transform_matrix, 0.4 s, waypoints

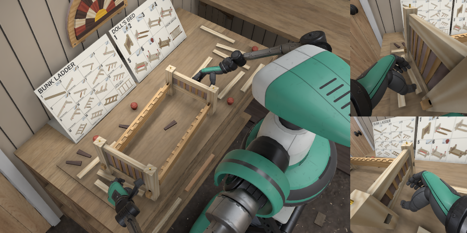R 459 -276 87, -6 70 -71, 100 9 0, 50, tips 15 14 124, 21 79 126, 4 80 125, -12 80 122, -27 82 110. L 415 296 101, 5 -57 -82, -100 -8 0, 50, tips 15 -15 124, 21 -79 125, 4 -79 126, -13 -80 122, -28 -81 110. Base. Camera -42 623 1320, 34 -47 -82, -81 -58 0
right matrix: -0.063 0.996 -0.058 0.459 0.705 0.086 0.704 -0.276 0.706 0.004 -0.708 0.087; gripper: 0.050; thumb: 0.015 0.014 0.124; index: 0.021 0.079 0.126; middle: 0.004 0.080 0.125; ring: -0.012 0.080 0.122; little: -0.027 0.082 0.110
left matrix: 0.067 -0.997 0.048 0.415 -0.816 -0.082 -0.572 0.296 0.574 -0.001 -0.819 0.101; gripper: 0.050; thumb: 0.015 -0.015 0.124; index: 0.021 -0.079 0.125; middle: 0.004 -0.079 0.126; ring: -0.013 -0.080 0.122; little: -0.028 -0.081 0.110
base: 0.000 0.000 0.000

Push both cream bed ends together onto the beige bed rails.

right matrix: -0.063 0.996 -0.058 0.459 0.705 0.086 0.704 -0.276 0.707 0.004 -0.708 0.086
left matrix: 0.067 -0.996 0.050 0.417 -0.819 -0.084 -0.568 0.285 0.570 -0.003 -0.821 0.088; thumb: 0.015 -0.014 0.124; index: 0.021 -0.080 0.125; ring: -0.013 -0.079 0.122
